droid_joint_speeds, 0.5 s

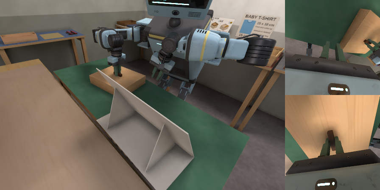R joints 117 52 -78 126 -90 98 -17, 423 -214 852, 0 0 -100, -100 0 0, 16. L joints 143 36 -97 119 -66 68 -93, 406 60 922, -9 -33 -94, 15 -94 31, 20. Torso joints 305. Base. Camera 1010 393 1286, -67 -46 -58, -59 80 5

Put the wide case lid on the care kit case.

[0.04, 0.00, 0.04, 0.02, 0.06, 0.04, 0.02, 0.57, 0.00, 0.01, 0.00, 0.01, 0.00, 0.00, 0.01, 0.82, 0.000, 0.000, 0.000, 0.000]
